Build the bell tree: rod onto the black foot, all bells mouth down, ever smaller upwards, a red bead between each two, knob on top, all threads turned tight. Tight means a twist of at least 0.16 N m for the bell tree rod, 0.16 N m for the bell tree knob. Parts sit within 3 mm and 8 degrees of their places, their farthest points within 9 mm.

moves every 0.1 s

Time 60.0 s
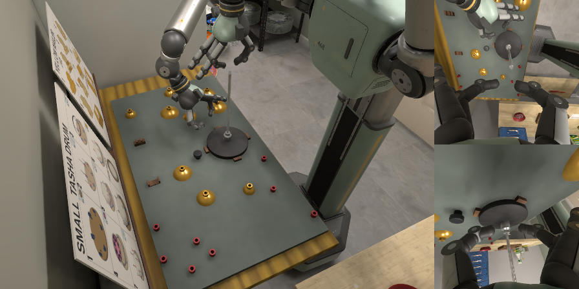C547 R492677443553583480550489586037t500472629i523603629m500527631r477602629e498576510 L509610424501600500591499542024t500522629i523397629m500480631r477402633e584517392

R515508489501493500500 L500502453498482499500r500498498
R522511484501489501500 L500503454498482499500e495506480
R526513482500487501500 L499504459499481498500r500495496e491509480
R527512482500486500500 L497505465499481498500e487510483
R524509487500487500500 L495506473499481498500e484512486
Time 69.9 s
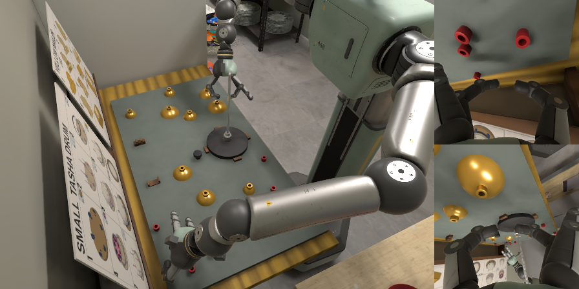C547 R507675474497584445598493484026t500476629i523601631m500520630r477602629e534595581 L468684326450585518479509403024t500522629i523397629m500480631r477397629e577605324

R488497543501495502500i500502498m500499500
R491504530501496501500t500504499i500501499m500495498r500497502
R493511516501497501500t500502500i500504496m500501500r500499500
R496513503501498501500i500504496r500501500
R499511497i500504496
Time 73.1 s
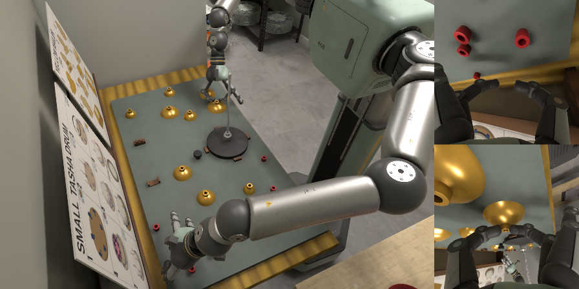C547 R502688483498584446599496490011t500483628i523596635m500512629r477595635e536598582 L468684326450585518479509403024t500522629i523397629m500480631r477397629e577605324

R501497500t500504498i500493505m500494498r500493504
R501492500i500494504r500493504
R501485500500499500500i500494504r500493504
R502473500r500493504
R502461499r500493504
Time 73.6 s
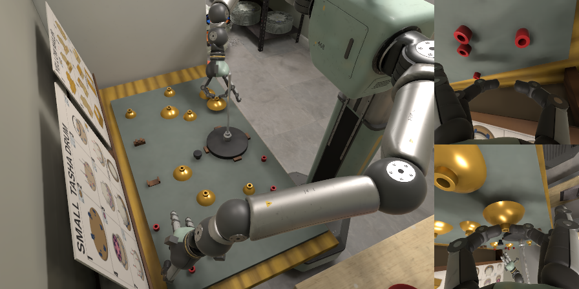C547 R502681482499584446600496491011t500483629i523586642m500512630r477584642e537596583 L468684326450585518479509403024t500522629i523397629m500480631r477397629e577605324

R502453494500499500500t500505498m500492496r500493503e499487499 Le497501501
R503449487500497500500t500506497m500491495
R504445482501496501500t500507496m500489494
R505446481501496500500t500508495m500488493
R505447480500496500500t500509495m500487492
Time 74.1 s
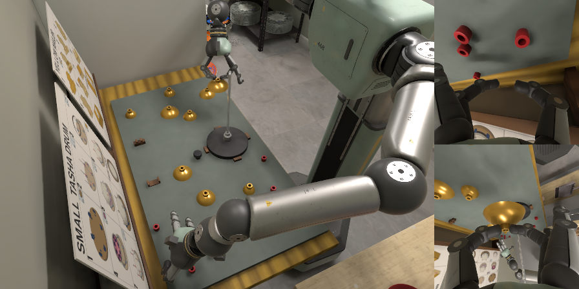C547 R503657476500585447600497495011t500483629i523585642m500512630r477577645e534589581 L468684326450585518479509403024t500522629i523397629m500480631r477397629e577605324

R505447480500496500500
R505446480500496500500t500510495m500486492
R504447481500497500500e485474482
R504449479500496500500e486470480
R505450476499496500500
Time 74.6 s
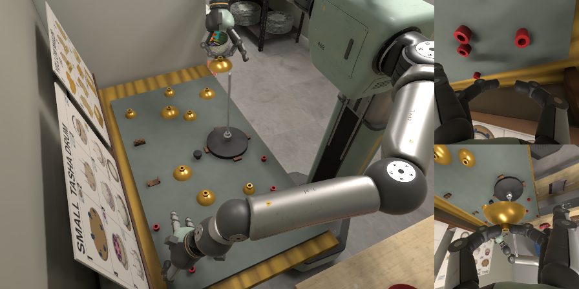C547 R504625464504585447600497503011t500483629i523585642m500512630r477577645e527575572 L468684326450585518479509403024t500522629i523397629m500480631r477397629e577605324

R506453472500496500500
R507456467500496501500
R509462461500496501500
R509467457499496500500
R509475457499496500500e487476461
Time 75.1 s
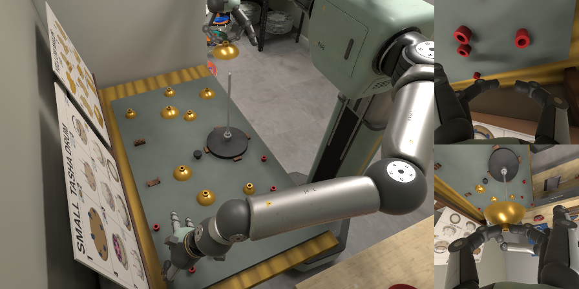C547 R507604445508585448599497511010t500483629i523585642m500512630r477577645e518560555 L468684326450585518479509403024t500522629i523397629m500480631r477397629e577605324

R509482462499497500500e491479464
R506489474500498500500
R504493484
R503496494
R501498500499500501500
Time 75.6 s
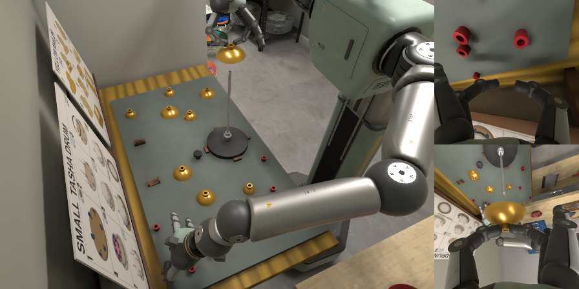C547 R510598431510585448599497514010t500483629i523585642m500512630r477577645e515553542 L468684326450585518479509403024t500522629i523397629m500480631r477397629e577605324

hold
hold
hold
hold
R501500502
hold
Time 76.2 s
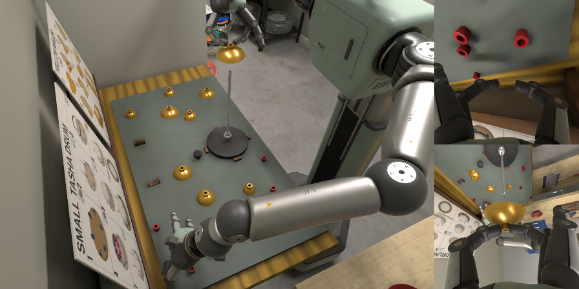C547 R510598431509585448599498514010t500483629i523585642m500512630r477577645e515553543 L468684326450585518479509403024t500522629i523397629m500480631r477397629e577605324

hold
R501499502
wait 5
R501505501499500500500 L505498505500502500500
R501513501 L510498511499504500500
R501524502498500500500m500487493 L518497519499507500500
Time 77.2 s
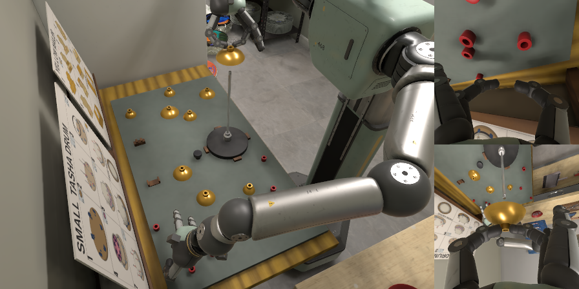C547 R509601431509584447599498514010t500483629i523585642m500512630r477577645e514555544 L470684328451585519477508403024t500522629i523397629m500480631r477397629e579605323

R502532502496500501500 L524496525500510500500
R502530501 L526496528500511500500
R501524501498500500500 L523498527500510500500
R501517501 L515505521501508500500e506499498
R501513501499500500500 L505512513501505500500
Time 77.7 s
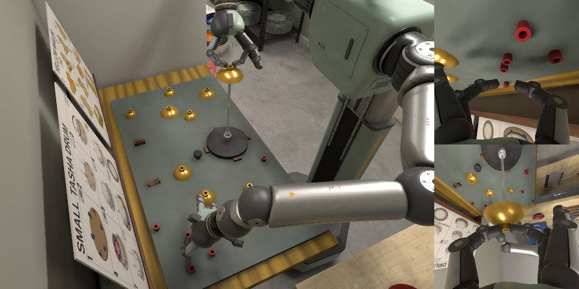C547 R510615432509582443599499514010t500484629i523585642m500512631r477577645e511564547 L482684341454585527460508409024t500522629i523397629m500480631r477397629e588604318

R500517501 L497515508
R500526501e497508500 L494516506
R501536501e495513499 L493512504
R501545501 L495509503
R501549501 L498505502
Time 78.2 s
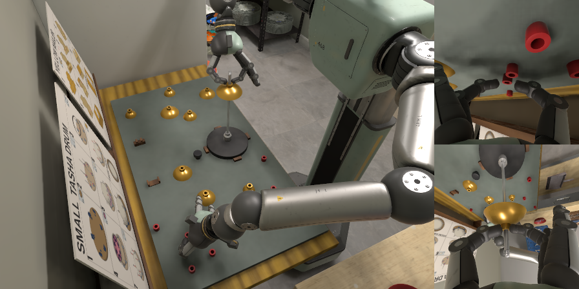C547 R510632432509582443599499514010t500484629i523585642m500512631r477577645e509571548 L479692344455585529459509409024t500522629i523397629m500480631r477397629e584607321

R501550501 Lt500498500m500502499
R501550501t500508495 Lt500495500m500506499
R501549501e494522495
R501550501t500506496m500488493 Lt500496500m500505500
R501548501m500490494 L501499500499501500500t500497500m500505500
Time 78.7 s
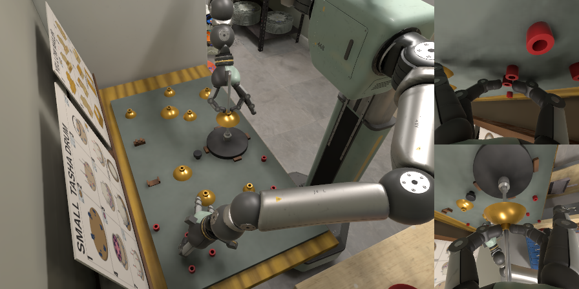C547 R510660432509582443599499514010t500484629i523585642m500512631r477577645e505584546 L479692344455585529459509409014t500518629i523397629m500485630r477397629e584608321

R502544501t500505497m500491495 Lt500501500m500501500
R501535501m500490494 L501499501500500500500t500499498i500502502m500505497r500503502
R501524501t500506496m500489493 Lt500496496i500505504m500509494r500506505
R501515501t500505497m500491495 L501497501t500494496i500506505m500511494r500506505
R501506501500500501500t500502499m500497499 L501493501t500494497i500506505m500508496r500506505
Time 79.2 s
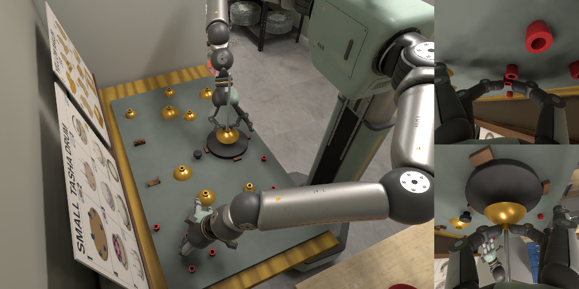C547 R510677432508582443599499514010t500484629i523585642m500512631r477577645e504595544 L479692343455585528458508410011t500517628i523402633m500489629r477402632e584608321

Rt500499500m500501500 L501487501t500493497i500506505m500510496r500506505
L501475501t500492497i500506505r500507505
Rt500498500m500502500 L502464503i500507505m500510495r500507504
R500498506 L505457512500502500500t500492496m500511494r500507504
R499496514t500496500i500502499m500504500r500503499 L509456523500504500500t500492496m500512494r500507504
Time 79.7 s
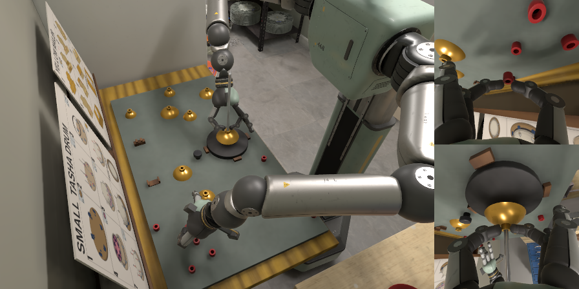C547 R510678433508582443599500514013t500482629i523585642m500513631r477577645e504595545 L480677345455585529457508410010t500516629i523410639m500489630r477412639e586602319

R497494526t500494500i500509494m500507500r500512494e511494524 L511457532500506500500i500503501r500507504
R495493535t500496500i500512491r500518490e516493533 L512460536500507500500i500503502r500507504
R492494536500502500500t500498500r500516490e518496534 L513460539500508500500i500503502r500507503
R491495531500506500500i500507494r500514490 L513460538499508500500i500505502m500512493
R490497520500511499500r500509493 L513462537500507500500i500502501
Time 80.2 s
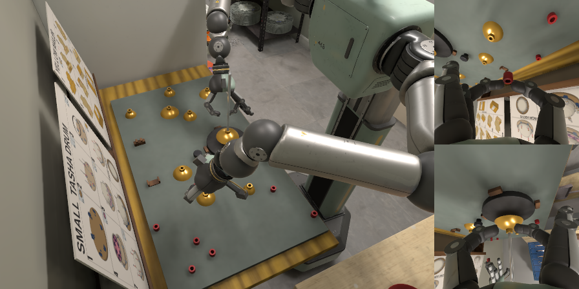C547 R507675449505582443600500510024t500478629i523593637m500520631r477596634e513593561 L486655364459585534446507416010t500516629i523415642m500489631r477422645e587593318

R488499511500515499500i500505496 L513463537500507500500i500501501
R486499508501518499500r500503498 L513464538500508500500i500503501
R485499508501519500500 L514464540500508500500i500501501e490483506
R486499508500519500500i500505496 L515465541500507500500i500499499e490481507
R486499509500519499500i500503497e501499502 L516467542500507500500i500500499
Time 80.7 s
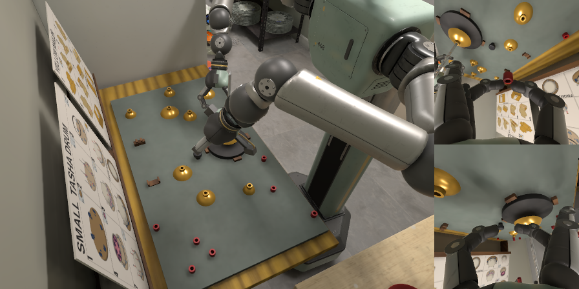C547 R499675454488582444597499477024t500478629i523594636m500520631r477603629e517594566 L494636385463585538436506424010t500516629i523416643m500489631r477423645e584584320

R485498509500519499500i500504497e500496500 L515468544500508500500i500498499
R485499508500519500500i500504497 L515472543500508500500i500501500
R485499507500519500500 L516474544500508500500i500502501
R486499507500519500500i500504496 L516475544500507500500i500500499
R486499508501520499500i500504496 L517475546500507501500i500502501e486474516
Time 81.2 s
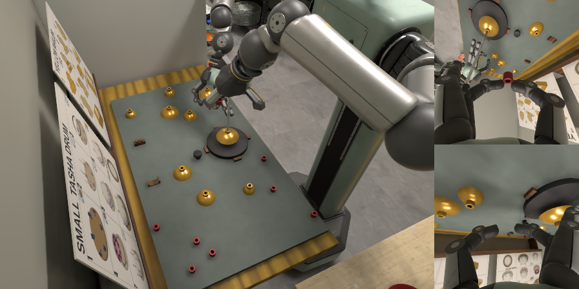C547 R490674459472583451585497447024t500478629i523598633m500520631r477602629e517593566 L502622406468585542426506433010t500516629i523418644m500489631r477423645e576576327

R486499508501519499500 L517476546500508501500e487472518
R485498507500519500500i500505496 L516478542500507500500i500504502e485478519
R485499507500519500500 L513483535500506500500
R485499507500519499500i500503498 L509488524500504500500
R485499507501519499500i500503497 L506493514500502500500
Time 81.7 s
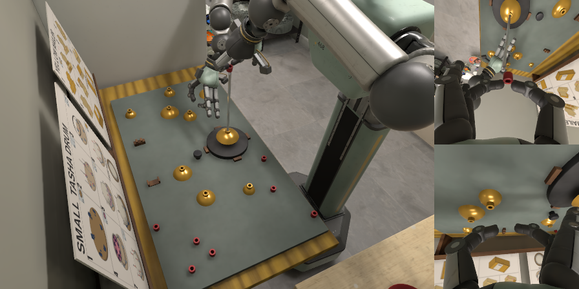C547 R481675464457583465557496418024t500478629i523601631m500520631r477602629e513592560 L510611429473585545418505442010t500516629i523421645m500489631r477423645e569565336

R485498507501520500500 L504496506
R486498506500520500500 L503498501501501500500
R485499507500520499500
R485499507501519499500e488492476
R485499507501519500500e488491474
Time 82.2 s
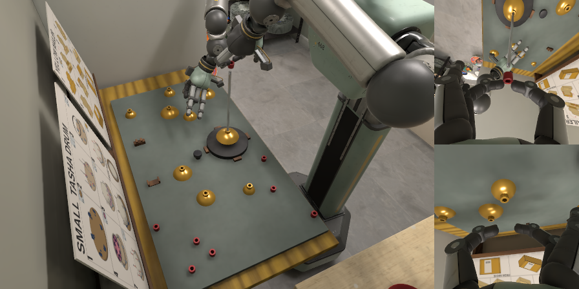C547 R472674468449585484524496403024t500478629i523602629m500520631r477602629e506589550 L511610431474585546418505444010t500516629i523421645m500489631r477423645e569564336

R485499507500519500500e490494477
R486499507500519499500e491491476
R486499506501518499500e492488476
R485506506501514500500e493496479
R485512504500510500500e495505487
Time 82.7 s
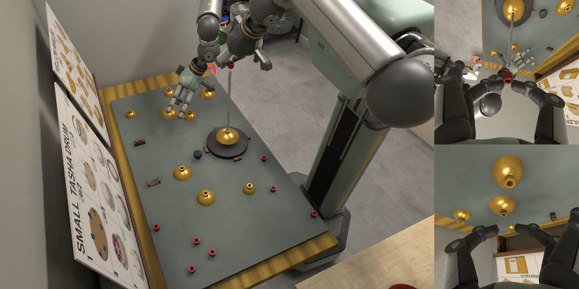C547 R464675472447585500494496400024t500478629i523603629m500520631r477602629e502585538 L511610431474585546418505444010t500516629i523421645m500489631r477423645e569564336

R489514503500505500500e497507493
R492512502
R497506501
hold
R502499500
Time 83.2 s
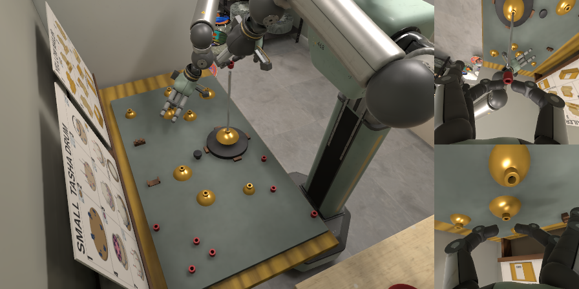C547 R459681474448585504487497401024t500478629i523603629m500520631r477602629e501587537 L510610431474585546418505444010t500516629i523421645m500489631r477423645e569564336

R501499500
hold
hold
R501499499
hold
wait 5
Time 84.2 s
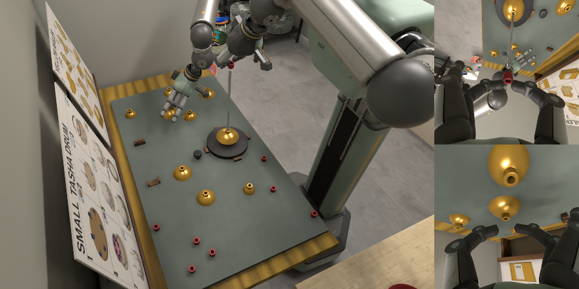C547 R458681474447585504487497401024t500478629i523603629m500520631r477602629e501587536 L511610431474585546418505444010t500516629i523421645m500489631r477423645e569564336

R499503500 L501500500498500500500
R496509500 L501501501495500498500
R494513501 L500502503492500496500e492481518
R493513501 L499503505490500495500e493472524
R494511501 L499503505491500496500e494474523
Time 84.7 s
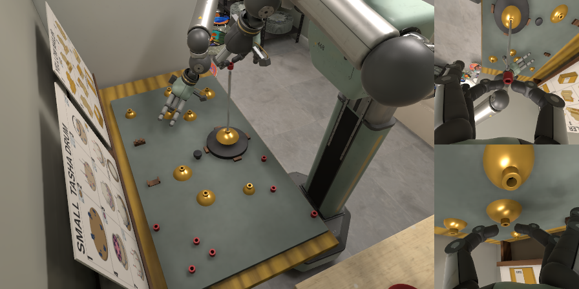C547 R456686474448585504487497401024t500478629i523603629m500520631r477602629e501590536 L510611431478590537418503443010t500516629i523421645m500489631r477423645e566556343

R496509501 L500503503493500497500e495483518
L502506500
R500501499t500502500m500498500 L502510499e499498503
Rt500505500m500494500 L502515499
R502499500500501500500t500509500 L501519499
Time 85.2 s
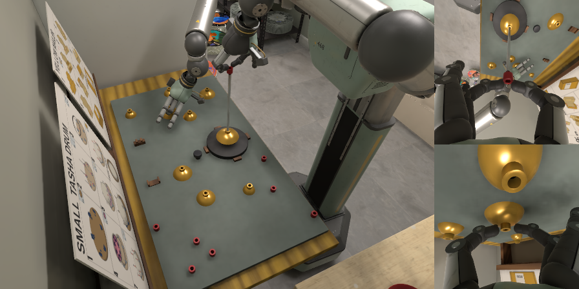C547 R454689474447585504487497401021t500479629i523603629m500518631r477602629e500591536 L510616432480593531418502443010t500516629i523421645m500489631r477423645e565552348

Rt500504500m500494500 L501530499
R501499500t500503500m500494500 L501540500
Rt500498499m500497498 L501548500
Rt500501498i500497503m500495496r500498501 L501549499e490523497
Rt500504496i500494505m500492494r500495504 L502550499e490524498
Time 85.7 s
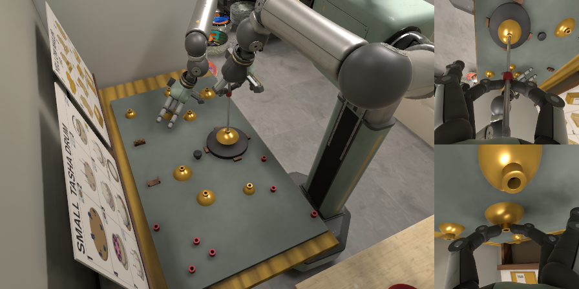C547 R454689474448585504486497401012t500483629i523602629m500513630r477602630e500591536 L510638432481593531418502443010t500516629i523421645m500488631r477423645e560564345

Rt500506496i500494505m500492495r500494505 L502550499
Rt500507496i500494505m500491496r500494505 L502554499499500500500
R500499500t500505498i500494505m500493498r500494505 L499551501
R500498501t500504498i500493505m500495498r500493505 L500546501
R501497501i500493505m500495498r500493504 L501537501
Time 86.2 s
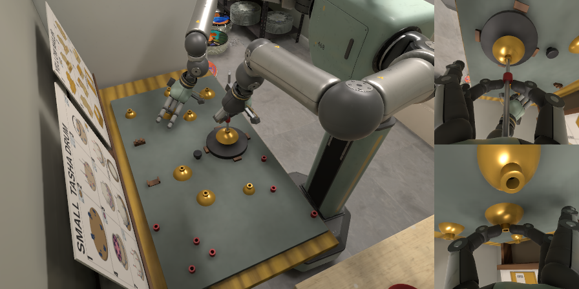C547 R454688474448585504486497401011t500483629i523593637m500512630r477593637e500591535 L510665432480593532418501443010t500516629i523421645m500488631r477423645e555580344

R502492500r500493504 L501527501
R501485500500499500500t500505498i500495503m500494498r500493504 L501516501t500494497i500501500m500509495e494505507
R501473500r500493504 L501507501499499499500t500498499m500503498e495501507
R503463500500498500500r500493504 L500501501t500501500i500499500m500499500
R508461498500494500500t500506497i500497502m500492496 Li500499500
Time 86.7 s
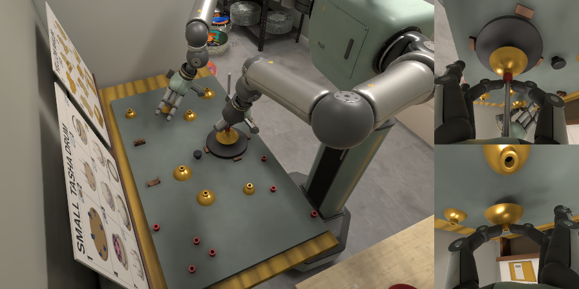C547 R455678474447585503488496401010t500484629i523586642m500512631r477582643e502586538 L511673432479592532418501443010t500516629i523422645m500488631r477423645e554584344

R513464497500490500500t500507496i500497501m500490494r500496502 L501499500t500502500m500499500
R518467496500485500500m500489494 L504498496m500498500
R522469496500482500500t500508495m500487492e512485521 L508496490t500504500i500496498m500495500r500495498
R523469495500482500500t500509495i500497502m500486492 L516494480499500499500t500506500i500487493m500493500r500488494
R524467494500481500500i500495502r500499500 L524493470t500504500i500483489m500494500r500486492
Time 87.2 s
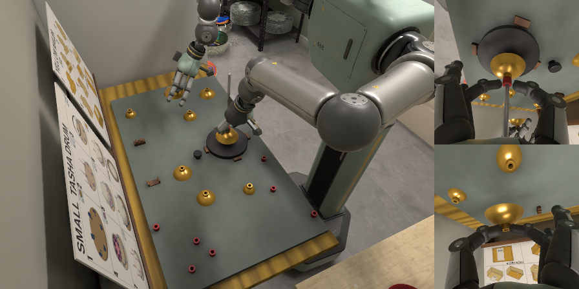C547 R464660471449585488516496401010t500484629i523582643m500512631r477579645e508578549 L514672428480593531418502442018t500520629i523416643m500484631r477418643e558583340

R524467493500481500500t500510494i500496502m500485491 L531496466502504500500i500485489r500486492
R523468493501481500500 L535501466504509500500r500488492e545504462
R523468493501481500500 L537506470507513500500i500493494r500490492
R522469494500481500500 L536509475508516501500
R522469494500481500500 L535511478508516501500i500494496
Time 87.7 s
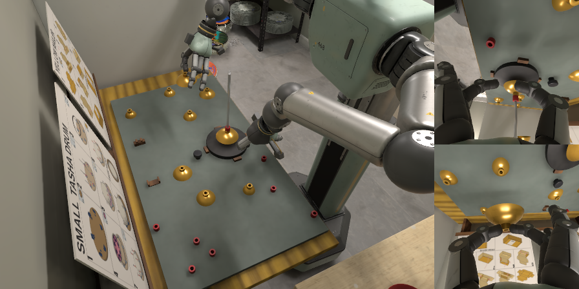C547 R476643467456585471550497414010t500484629i523578645m500512631r477578645e516574560 L531673411486590542409506458024t500522629i523405636m500480631r477403634e582587321

R522469494500481500500 L532511482508515500500
R522470492500481500500e510491510 L525515489507512500500i500496497
R521471490500481500500 L517519497505509500500i500495496r500496497
R520473488500481500500 L508517502502505500500
R519474486500481500500 L502513505
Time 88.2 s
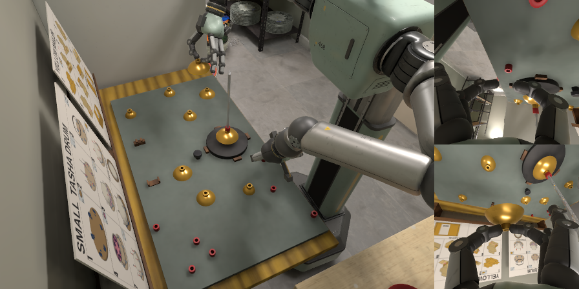C547 R488627461468585457578497437010t500484629i523578645m500512631r477578645e521570564 L543682406495584554403509477024t500522629i523398630m500480631r477401633e594595315

R519474483500481500500 L500507505r500496496
R520475481500481500500
R520474479500481500500 L501499500r500496497
R519476477500481500500e495486485 Lr500497498
R518477475500481500500e494485482 Lr500497497
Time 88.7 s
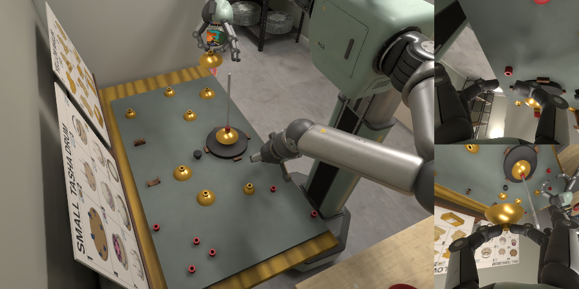C547 R498613450485585449595498469010t500484629i523578645m500512631r477578645e519564559 L543683407495584553403509478024t500522629i523398630m500480631r477398630e593596316

R518478475500481500500e493486480
R518479475500481500500e493486478 Lr500498498
R518479475500482500500
R517480476500483500500
R515483480499485500500
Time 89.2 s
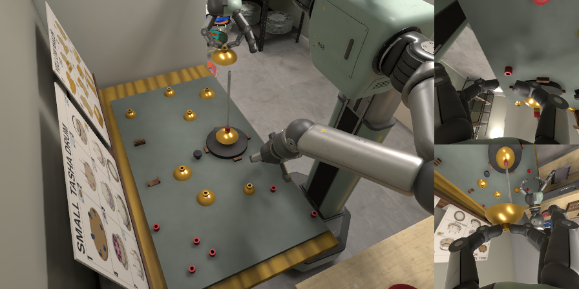C547 R507602436504585447600498503010t500484629i523578645m500512631r477578645e516556547 L543683407495584553403509478024t500522629i523398630m500480631r477399631e593596316

R510488486499490500500
R506492493500494500500
R504495497
hold
hold
